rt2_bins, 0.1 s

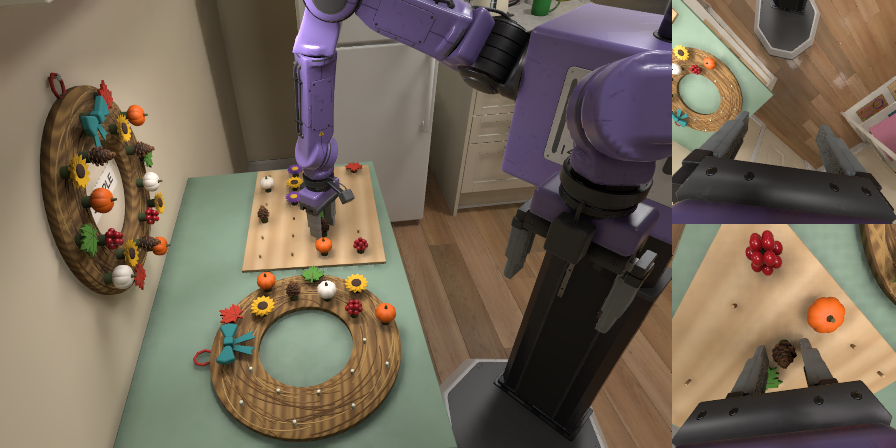R 258 -513 37, 0 0 -100, 97 23 0, 46. L 383 54 362, 0 0 -100, 0 100 0, 94. Base. Camera 769 146 738, -49 -59 -64, -74 67 -5

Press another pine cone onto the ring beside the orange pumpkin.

0 128 128 128 128 128 128 131 128 128 128 128 128 128 0 128 128 128
